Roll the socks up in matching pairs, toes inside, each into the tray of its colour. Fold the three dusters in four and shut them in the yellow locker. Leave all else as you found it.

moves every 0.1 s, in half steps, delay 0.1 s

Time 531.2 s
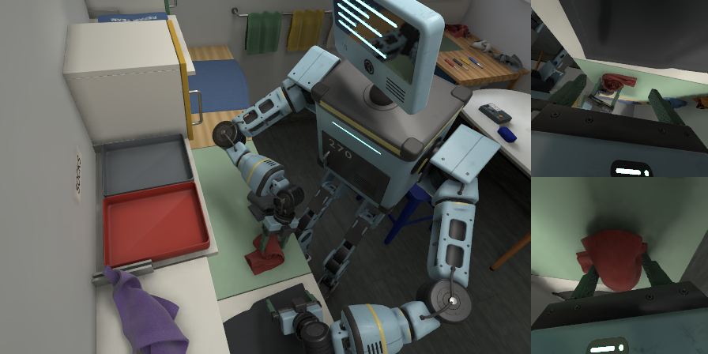C549 R531749383482592465588531536073e487690459 L541736336479567571404500473110e623677316

R498502501500500500490
R498502499500500500490
R498502499500500500490
R500502500500500500490
R500500500500500500490
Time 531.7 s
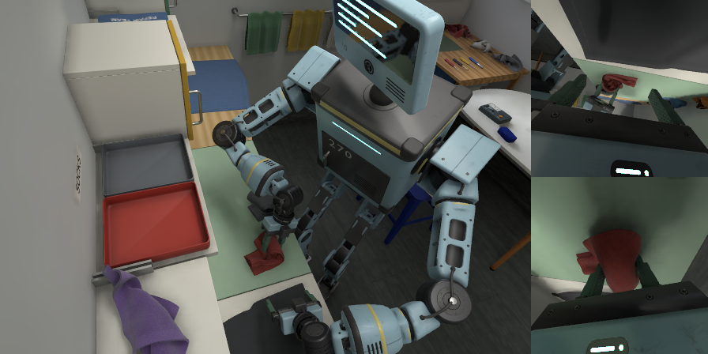C549 R531749383482592465588530536045e487690459 L541736336480567571404500473110e623677316

R500500500500500500490
hold
R500500500500500500504
R500500500500500500490
R500500500500500500490
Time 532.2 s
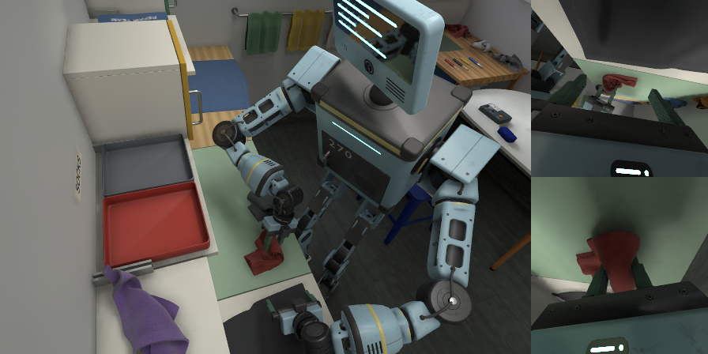C549 R531749383482592465588530536038e487690459 L541736336480567571404500473110e623677316

R499502498500500500490
R499502498500500500490
hold
hold
R500500500500500500490
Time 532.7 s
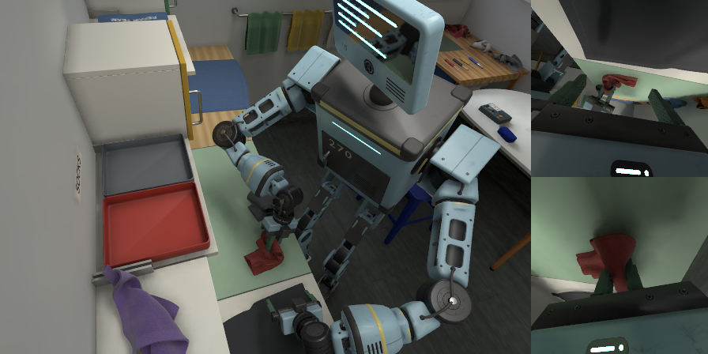C549 R531749383482592465588530536020e487690459 L541736336479567571404500473110e623677316

R500500500500500500490e497494497
R500500500500500500492
hold
hold
R500502500500500500493
R500502500500500500493
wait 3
R504476505501506489500
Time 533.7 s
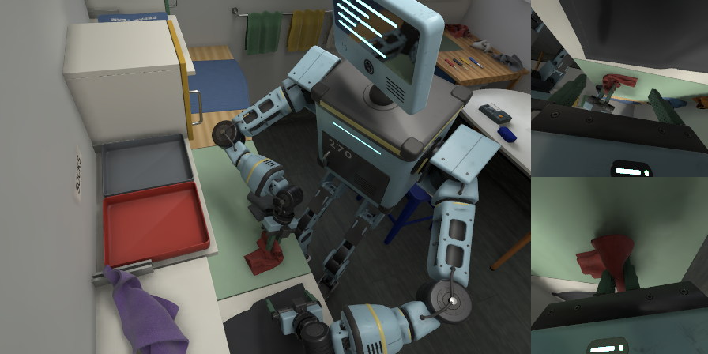C549 R531749383482592465588531536015e487690458 L541736336479567571404500473110e623677316

R507450508499512477500
R507442508500516473500
R507446508501516475500
R506448507501516475500
R504454505502514472500
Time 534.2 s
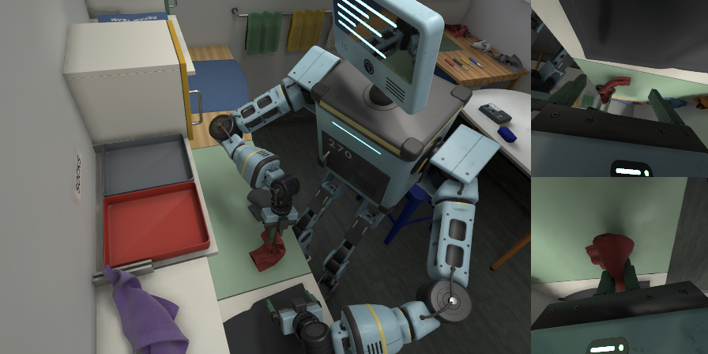C549 R532738385496594467595514527015e484687463 L541736336479567571404500473110e623677316

R505460503502514472500
R505466503500516473500
R504474501497522476500
R501480498496526478500e496500522
R499482496494528481500
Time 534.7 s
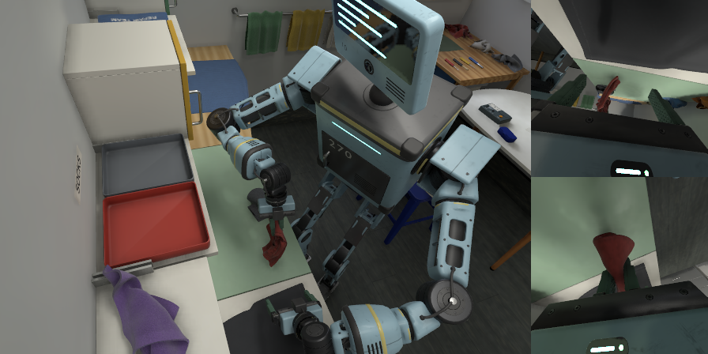C549 R533728386513593467599491514014e482685468 L541736336479567571404500473110e623677316

R498482494494528481500
R496484493494528481500
R496486493494530481500
R493488492494530481500
R493488492494528479500
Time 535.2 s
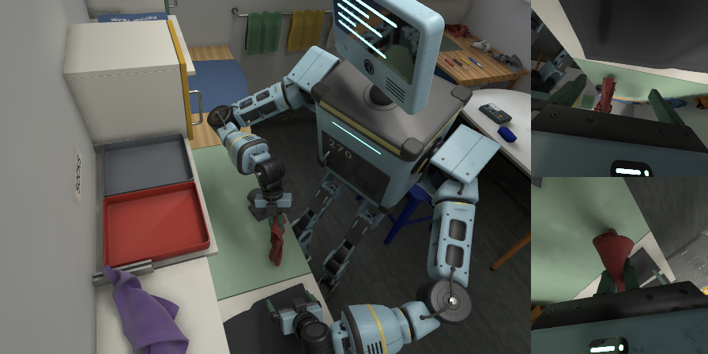C549 R533723384520588457595472486014e482687474 L541736336479567571404500473110e623677316

R493488492494528479500
R493488492494528481500
R491488490494528481500
R491488490494530481500
R491486492494530481500
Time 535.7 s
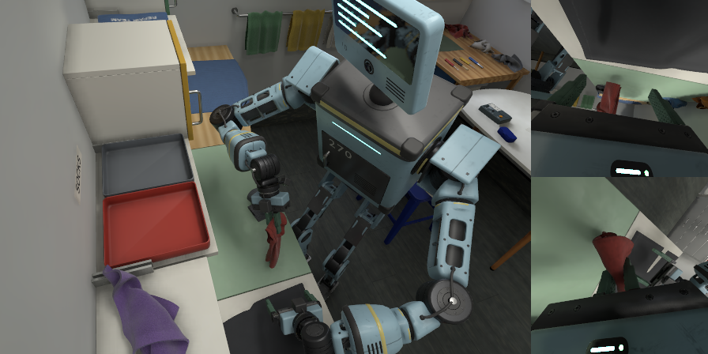C549 R531720382523582447583455467014e483690480 L541736336479567571404500473110e623677316

R491486492492528481500
R489486491491530484500
R486486489490532488500
R486484489491532490500
R486484489488532489500
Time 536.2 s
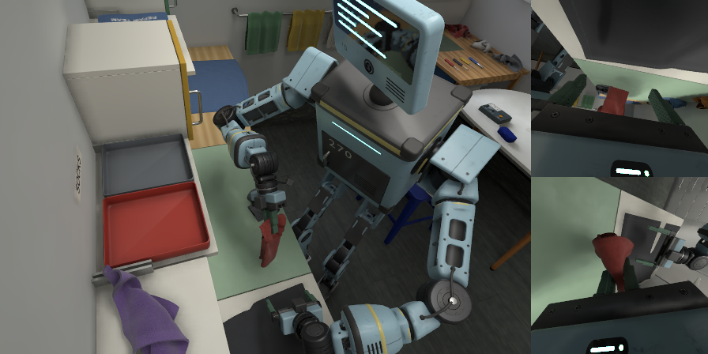C549 R527716379518573435561439449014e486694484 L541736336479567571404500473110e623677316

R486484489488532489500e512516507
R486484489489532491500e513516502
R485484490489532491500e518522499
R483484491490532488500e522526498
R483484491490532488500
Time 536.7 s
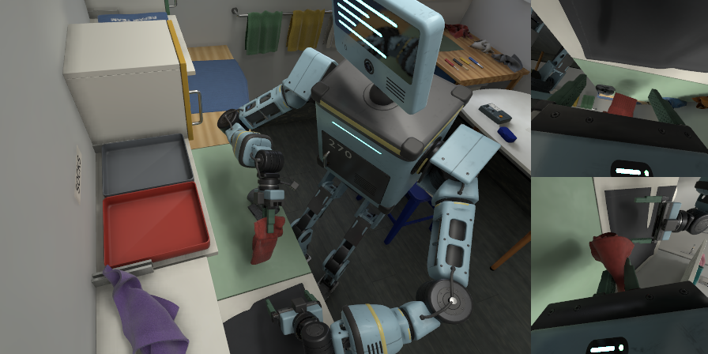C549 R523711376503565424538429441014e490699485 L541736336479567571404500473110e623677316

R482484489489532491500
R480486489489532491500
R481484491489532491500
R481484491489532491500
R481484491488532489500
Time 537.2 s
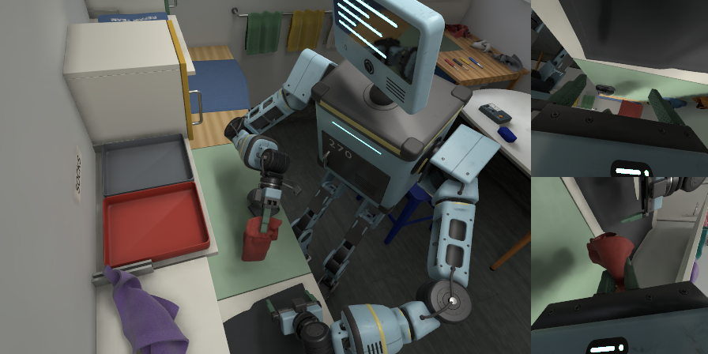C549 R518707374486558419513420441014e497707483 L541736336480567571404500473110e623677316

R478484490488532489500e523520479
R481486491491530490500
R488492495494518493500
hold
hold
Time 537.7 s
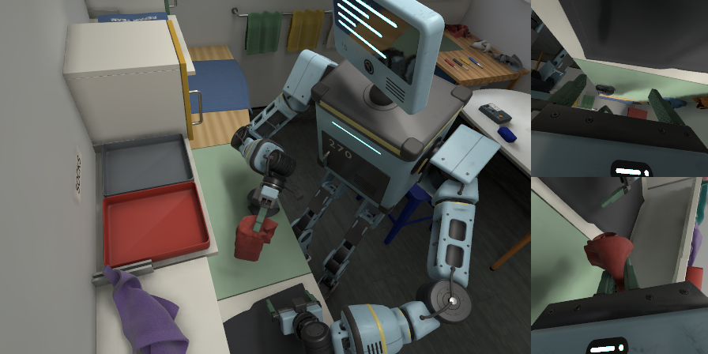C549 R513704372470552421491415447014e503712478 L541736336480567571404500473110e623677316

hold
hold
hold
hold
hold
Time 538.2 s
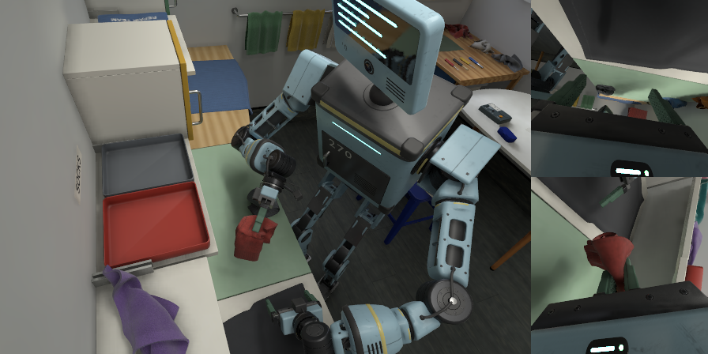C549 R513703372469552420491415448014e503712478 L541736336479567571404500473110e623677316

hold
hold
hold
hold
hold
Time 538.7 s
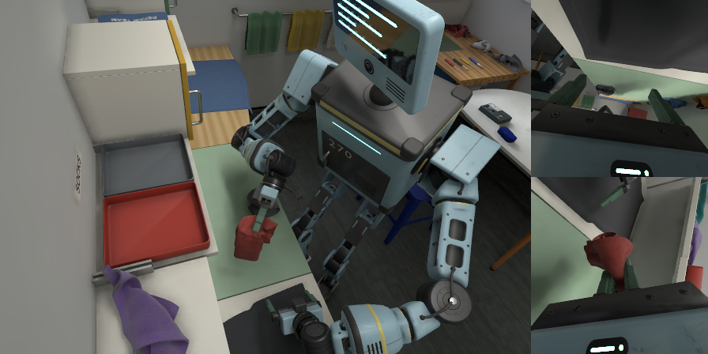C549 R513703372469552420491415448014e503712478 L541736336479567571404500473110e623677316

hold
hold
R497464497496510499500
R494426493490518501500
R489414491487520500500e500490435
